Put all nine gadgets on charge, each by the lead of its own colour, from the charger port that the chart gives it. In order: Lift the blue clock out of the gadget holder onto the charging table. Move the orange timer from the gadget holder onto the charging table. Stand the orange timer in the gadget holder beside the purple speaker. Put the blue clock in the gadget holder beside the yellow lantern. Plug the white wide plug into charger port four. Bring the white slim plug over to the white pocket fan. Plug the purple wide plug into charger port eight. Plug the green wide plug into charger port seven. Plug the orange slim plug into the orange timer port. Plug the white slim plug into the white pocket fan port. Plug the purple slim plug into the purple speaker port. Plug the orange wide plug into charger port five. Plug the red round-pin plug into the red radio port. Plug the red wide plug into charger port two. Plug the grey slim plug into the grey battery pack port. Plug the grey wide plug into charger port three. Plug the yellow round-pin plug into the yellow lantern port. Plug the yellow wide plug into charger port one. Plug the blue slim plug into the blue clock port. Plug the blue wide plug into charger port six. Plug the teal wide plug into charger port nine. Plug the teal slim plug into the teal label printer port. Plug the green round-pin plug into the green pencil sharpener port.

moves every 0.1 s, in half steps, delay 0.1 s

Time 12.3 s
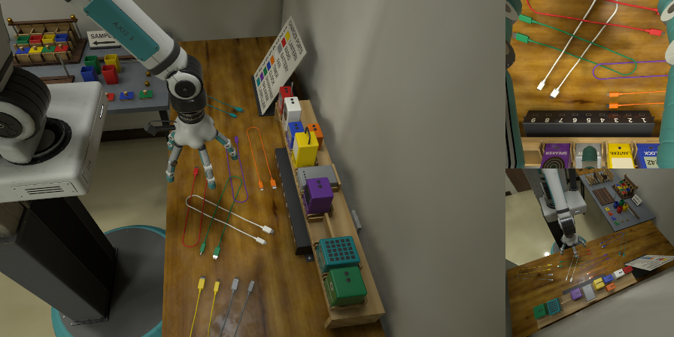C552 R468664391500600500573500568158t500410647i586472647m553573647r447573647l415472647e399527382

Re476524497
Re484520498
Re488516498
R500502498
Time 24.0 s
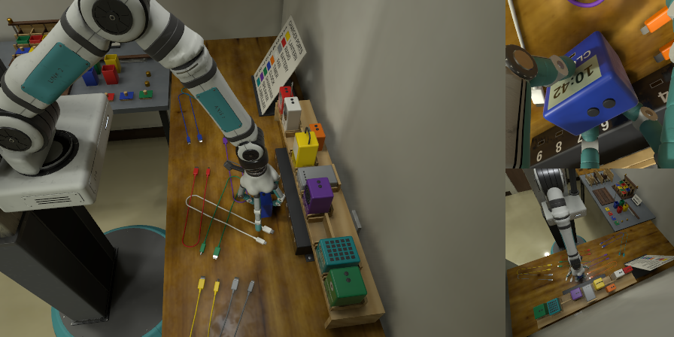C552 R511710392517599502598483513059t500463646i594469643m522530647r478531646l405469643e447561386

Ri513496491r498503500l490497493
Ri510497493r501500500l488496490
Ri508497494r501499500
R498490498
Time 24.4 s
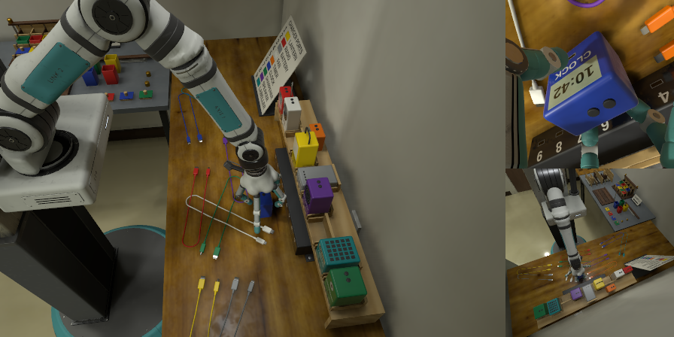C552 R511710392517598502598483513070t500457646i609465632m525534647r475536646l392465633e447561386

R498478498l497499497
R498456500i502500498
R500436500
R500448498i502499498
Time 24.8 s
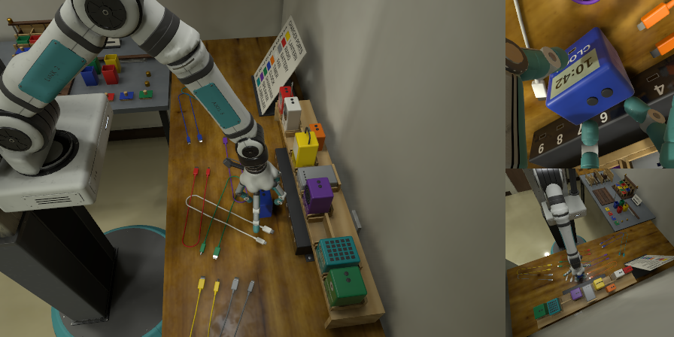C552 R511703392517598502598483513070t500457646i611464631m525534647r475535646l389464631e442556385

R498478498i503499497l498499498
R498496498
Ri501500499
Rm499499500l499500499
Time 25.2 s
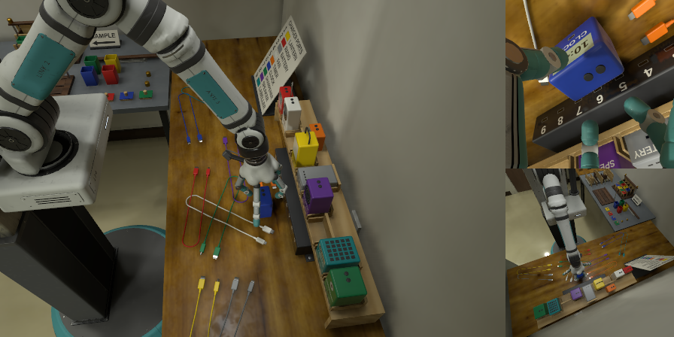C552 R511699392517599502598483513070t500457646i612464630m525534647r475535646l388463630e440554385

R498482498500496498500t500503500m497497500r502497500
R498458498498490498500t500504500m497496500r502496500
R498440500494472496500t500504500i502499498r502496500
R498432500490450496500t500505499i501499499m497495499r503496499l499500499
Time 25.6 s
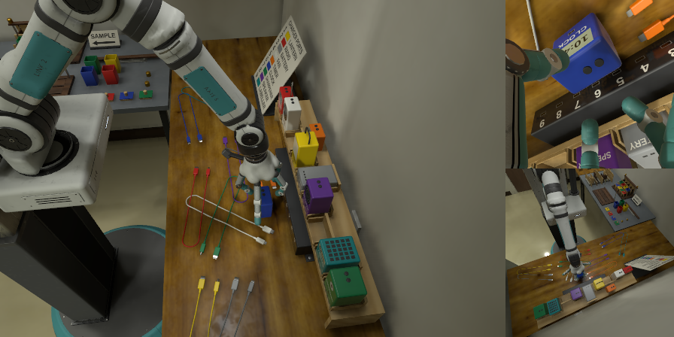C552 R511693392518598502596482519063t500460646i611464631m523532647r477532646l389464631e435550385

R500434500488436496500t500499500i502499498m500499500r500501500l498499498
R500442502486434496500t500499500m500501500r500500501l497499497
R500448504486434496500t500499501r500500501
R500450506486434496500m500501500l499500498
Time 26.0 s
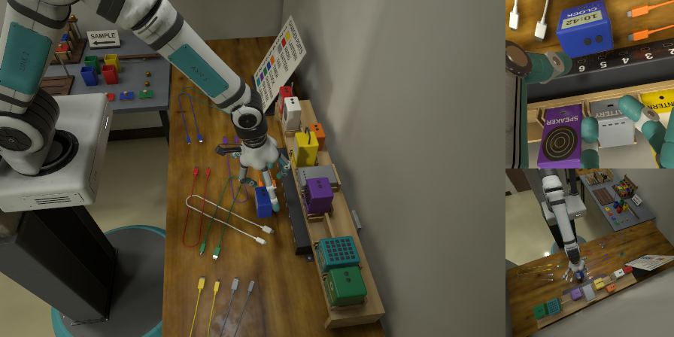C552 R511678393521598502572483567061t500461646i613463629m522530646r477531647l388464630e426544384

R500454508486434496500
R500458510484434496500l498499498
R500462516484434498500l498499498
R501466522486434498500
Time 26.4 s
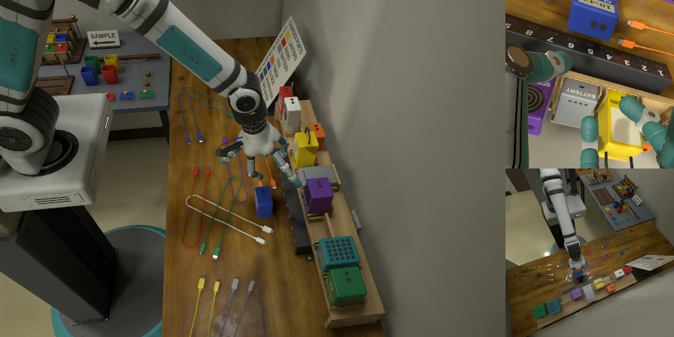C552 R511670395523597502535490593060t500462647i613463629m522531646r478530647l390464631e420541385

R503474526486434498500l498499498
R503480530486434500500
R503484532486436502500
R503488534486436502500l499500499
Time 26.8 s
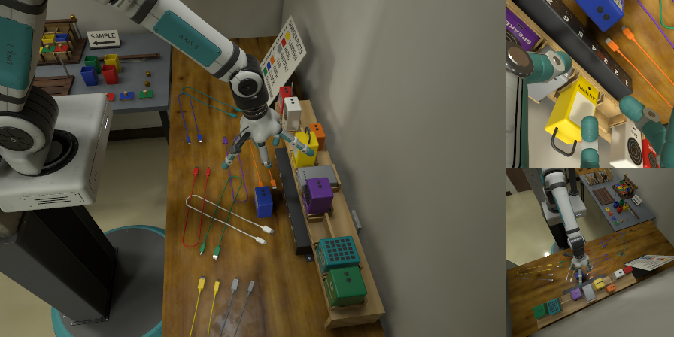C552 R512665401522597503486500599060t500462647i613463629m522531646r478530647l388463630e419540387

R505492536486434500500
R505492536486434500500
R503494536486434502500l498500498
R503496538488434502500
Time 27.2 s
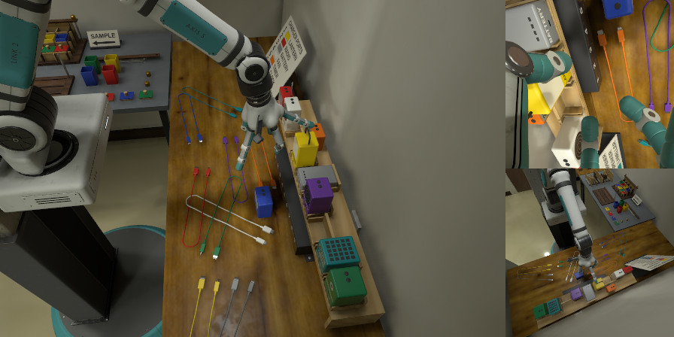C552 R513663411520598502435511575060t500462647i613463629m522531646r478530647l389464631e421541390

R507496540488434502500
R507496540488434502500l497499497
R509498542488434500500
R511498546488434500500
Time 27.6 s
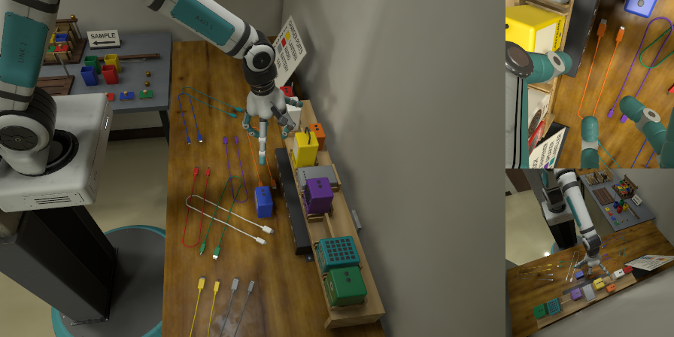C552 R515663419518598502409515539060t500462647i613463629m522531646r478530647l389464631e424544393

R519498550488434500500l498499498
R527498557490436500500
R551498557494456498500
R583498554498482498500
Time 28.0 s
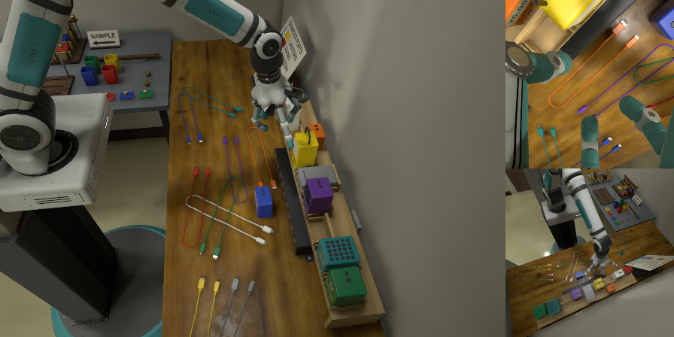C552 R520663431517599502402517491060t500462647i613463629m522531646r478530647l387463629e430549399

R605498543
R611498529
R598498514
R574498508
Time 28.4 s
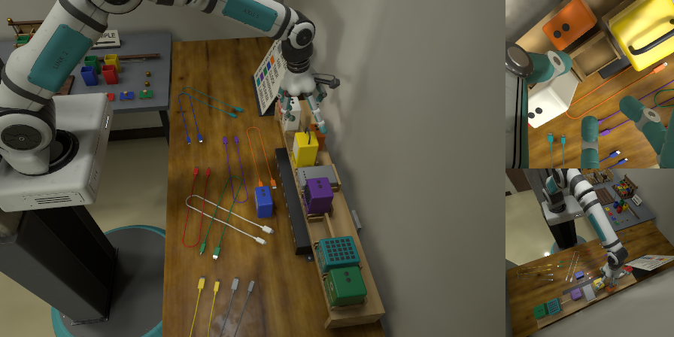C552 R543663440516599502402517487060t500462647i613463629m522531646r478530647l387463629e446565405

R540496503
R514496498
hold
hold
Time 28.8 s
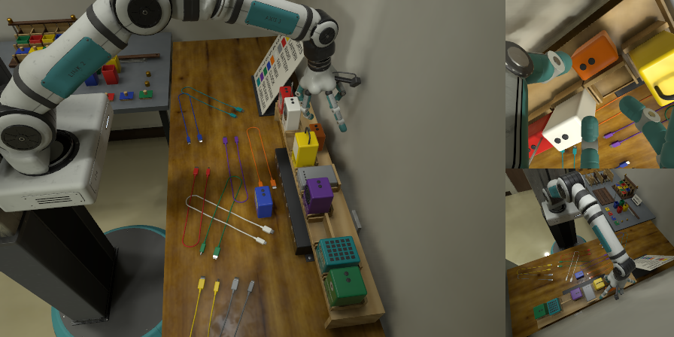C552 R551663441517599502402517487060t500462647i613463629m522531646r478530647l387463629e449569405

R500524500
R502552502
R502564504500498500500l501500500
R502560504
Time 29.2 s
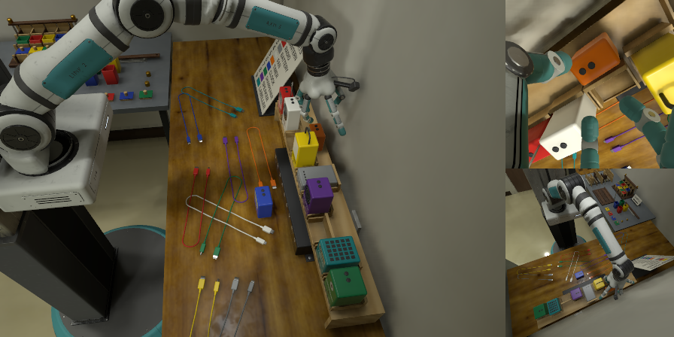C552 R552672441517599502402517487060t500462647i613463629m522531646r478530647l387463629e451574406

R500560502l500500499
R500560502l498499498
R500548500l498499498
R498534498
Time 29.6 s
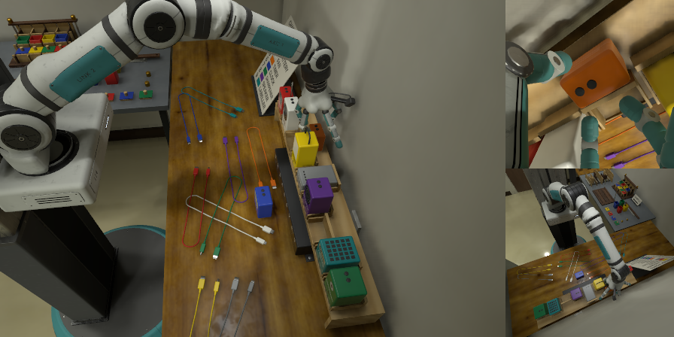C552 R552685442517599502402517487060t500462647i613463629m522531646r478530647l390464632e455580408

R496524498l496499496
R498516498l496499496
R498508498
Rr499501500
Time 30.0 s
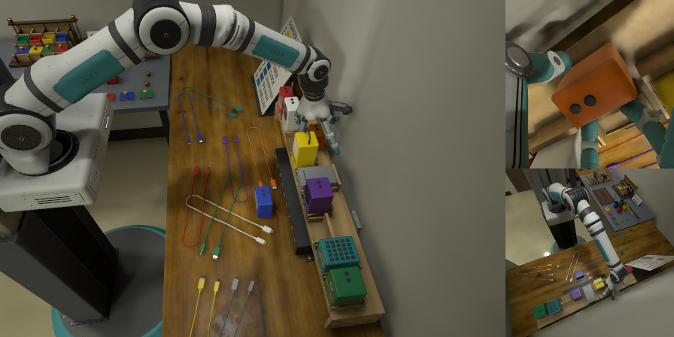C552 R552689442517598502402517487059t500462647i613463629m522530646r478529647l390464632e456582408

Rr499502500l497499498
R498502498
Rt500502500m500500501r501500501
Rt500505500m498497501r502498501
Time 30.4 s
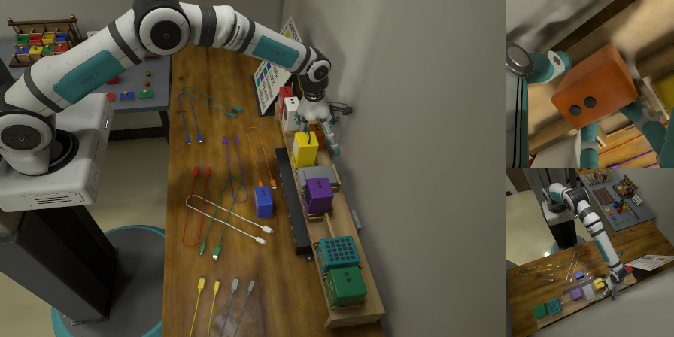C552 R552689442517598502402517487058t500462647i613463629m522529646r478529646l389464630e456582408

Rt500505500r502497501l499500499
Rt500505500m497497500r503497500
Rt500505500m497496500r503496500
Rt500505500m497496500r503496500
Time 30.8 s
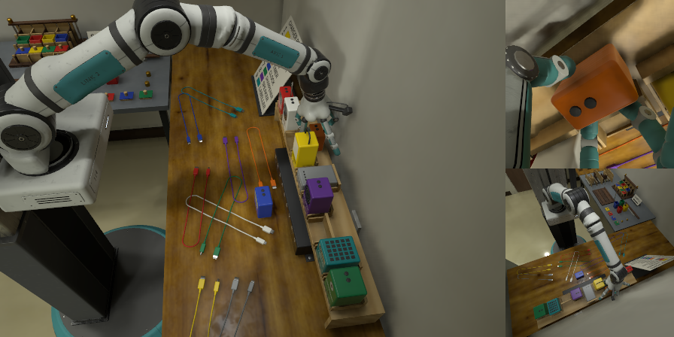C552 R552689442517599502402517487048t500468647i613463629m519526647r481526647l388463629e456582408

Rt500505500m497496500r503496500
Rt500503499m498498499r502498499
Rt500509495i498501502m495494496r505494496l503501503
Rt500515492i495502505m492489494r508490494l506502505
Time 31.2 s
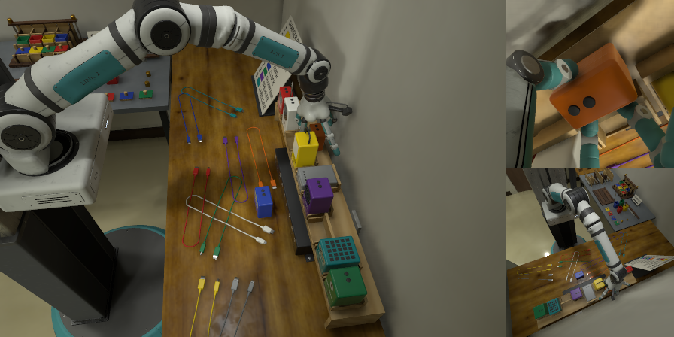C552 R552690442517598502402517487042t500471646i612464630m517524646r483523646l389464630e456582408

R498496498t500516492i493503506m492488494r508488494l506502505
R498492498i493502506l506502505
R498486498i494502505l506502505
R498476498i494502505l506502504
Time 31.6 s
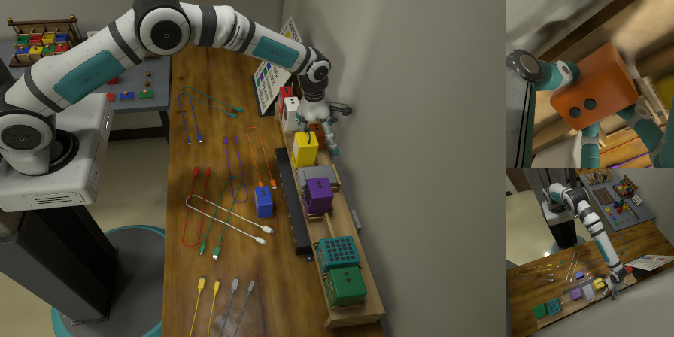C552 R552689442517598502402517487040t500472646i605466636m516523646r484523646l395466636e455581408

R498464498m494488494r506488494l506502504
R498434498l506502504
R498408498l507502504
R498396498i499500501l507502504
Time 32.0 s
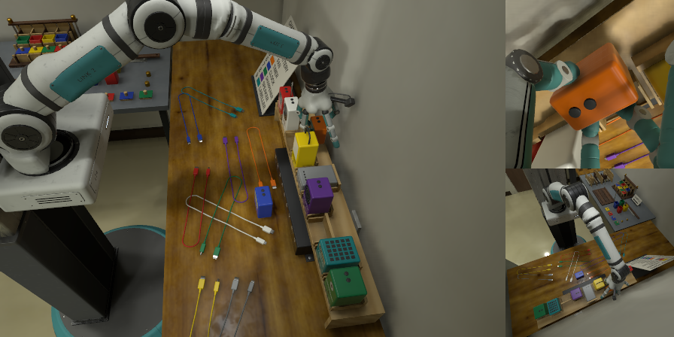C552 R552676442517598502402518487040t500472646i601468640m516523646r484523646l403468641e452575407

R498404498l507502504
R500438498l506502503
hold
hold
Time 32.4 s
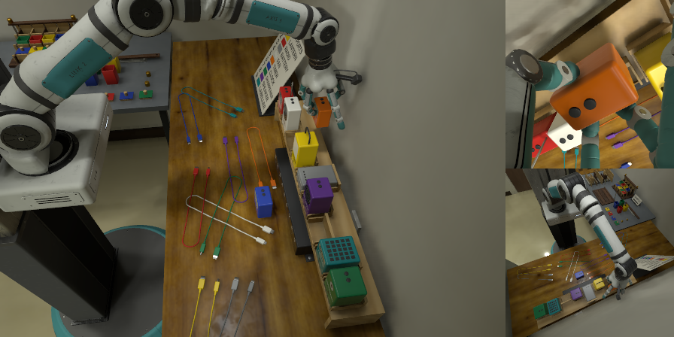C552 R552662442517598502402517486040t500472646i598468641m516523646r484523646l410471645e450571406

R498498496m495488494r505487494
R492496496
R472496493
R446496491
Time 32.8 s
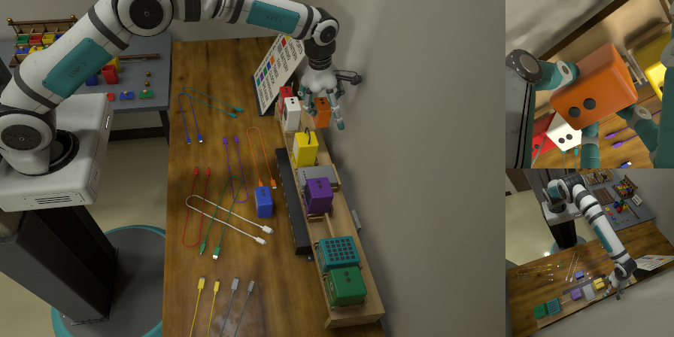C552 R548663442517598502402517487040t500472646i598468641m516523646r484523646l411471645e448568406

R414496488
R388496485
R378498485
R378500485m496487495
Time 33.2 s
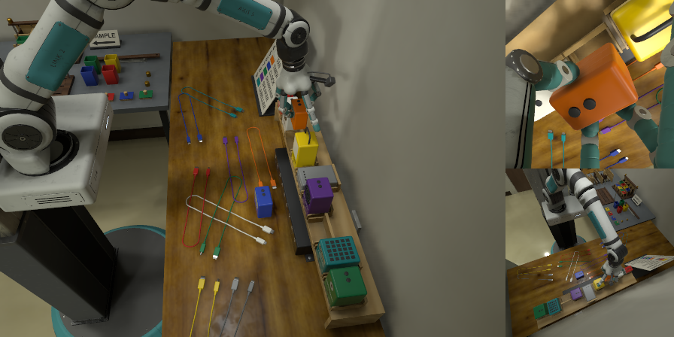C552 R528663439518598502403518487040t500472646i598468641m516523646r484523646l411471645e434553403

R378508487
R380514493498500502500
R386530501496502500500
R392546511496502496500
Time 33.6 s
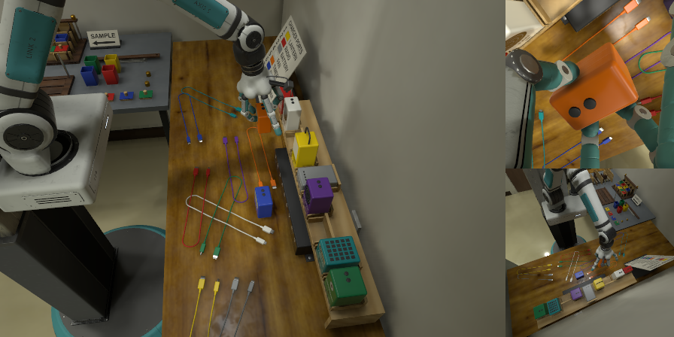C552 R502667438519598501403518487040t500472646i598468641m517523646r484523646l411471645e419543400

R397558519500502496500r504487494
R401564524502500498500
R407570526504498498500
R413576526504498500500
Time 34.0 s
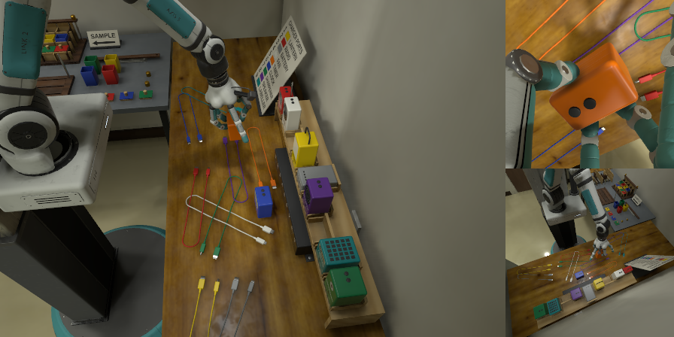C552 R479683444522598502403522487040t500472646i598468641m516523646r484523646l411471645e414542404

R425586522502500504500
R440592518502500508500
R464580511
R486560502500500504500
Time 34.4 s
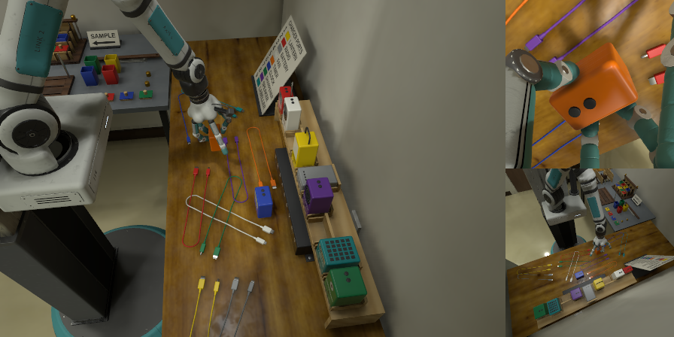C552 R468700448518598502402518487040t500472646i598468641m516523646r484523646l411471645e421549415

R496532498
hold
hold
Rm497486494r503486494
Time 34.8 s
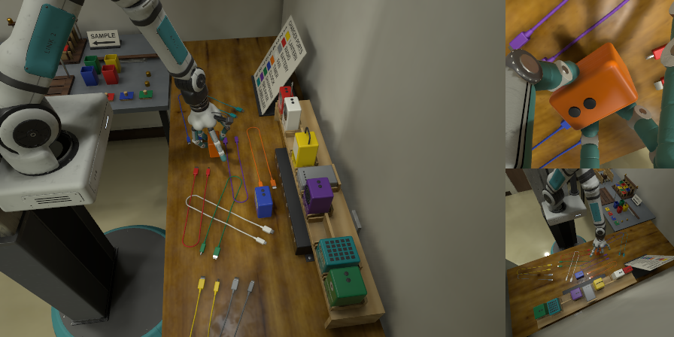C552 R468705448517599502402517487040t500472646i598468641m516523646r484523646l411471645e423551417

hold
R498504498
R498516498
R498522498
R500518498
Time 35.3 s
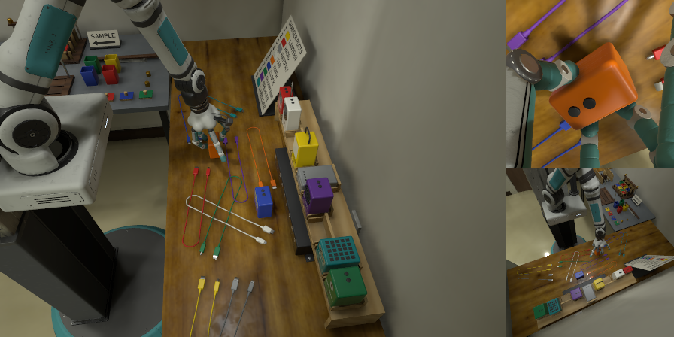C552 R468707448517599502402517487040t500471646i598468641m517522646r483522646l411471645e425554419

R500512498
R498506498
R498502498
hold
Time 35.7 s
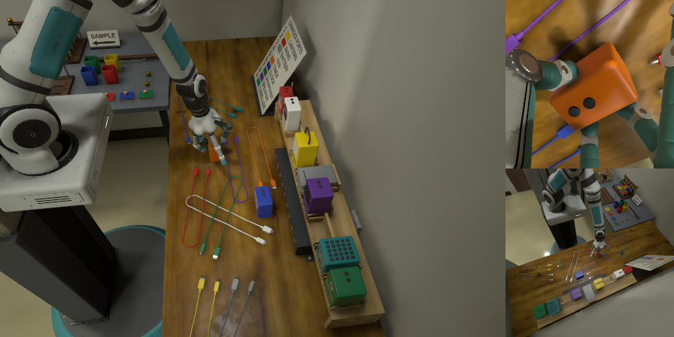C552 R468710448517599502402517487040t500471646i598468641m517522646r483522646l411471645e426555420

hold
hold
Rt500508497i501500499m499493498r501493498
Rt500499500i501500500m500499500r500499500
Rm500501500r500501500
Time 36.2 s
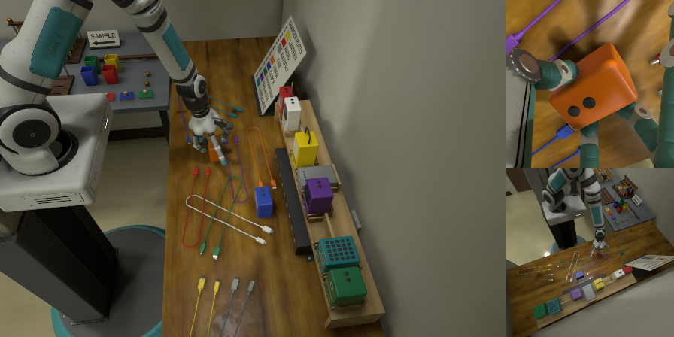C552 R468710448517599502402517487042t500470646i597469642m517523646r483523646l411471645e426555420

Rm501501500r499501500
Rt500500499
Ri499500501m501501500r499501500
Rt500496500i500500501m504504500r497504500l498500499
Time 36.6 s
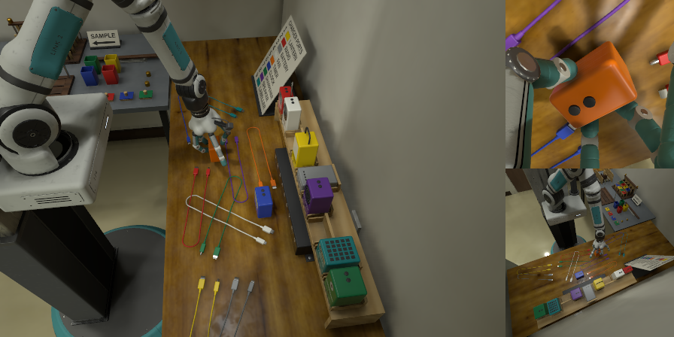C552 R468710448517599502402517487046t500468646i599468641m518525646r482524646l411471645e426555420

R498500500t500491500i507498495m505507500r495507500l489496494
Ri510497492m505507500r495507500l484495491
R500498498t500495500i508497494l487496492
Rl488496491
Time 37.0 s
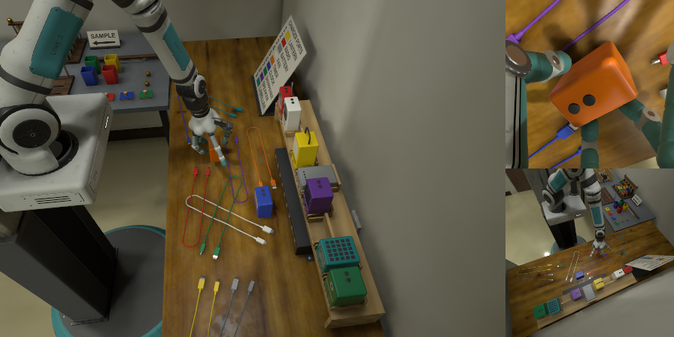C552 R468710448517599502402517487062t500460646i605466637m523531646r477531646l397467637e427555420

Ri504499497l491497492
R498492498i505499496
R498482498i505499496l496499497
R498462498l498499498
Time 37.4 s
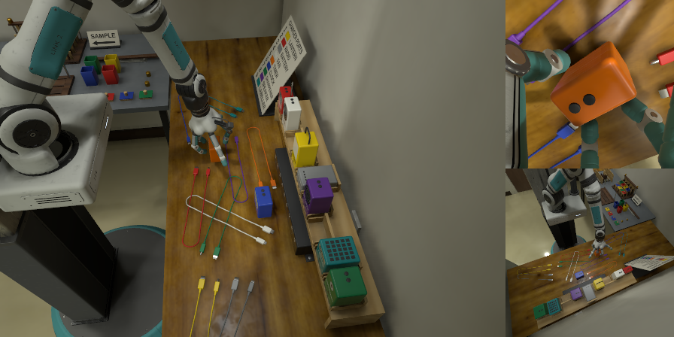C552 R468709448517599502402517487064t500460646i610465632m523532646r477532646l388464630e426554419

R498440498i503499497
R498444498i502499498
R498470498l497499497
Rl496499496
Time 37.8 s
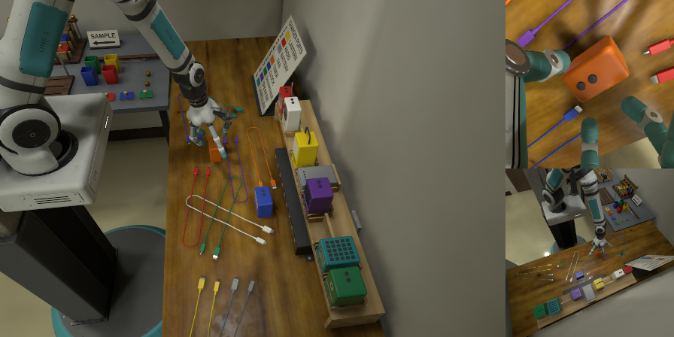C552 R468699448517598502402517487064t500460646i613464629m523532646r477532646l391464632e420548414

hold
Rl496499496
R498488498502502500500
R498466498502506498500
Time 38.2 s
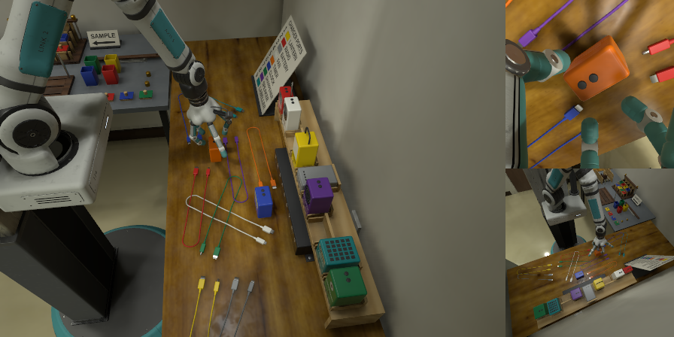C552 R468698448517599503402517488064t500460646i613464629m523532646r477532646l389464631e420548414

R498456496504520498500
R498462498510544498500
R498472498514560498500
R500476498516564500500
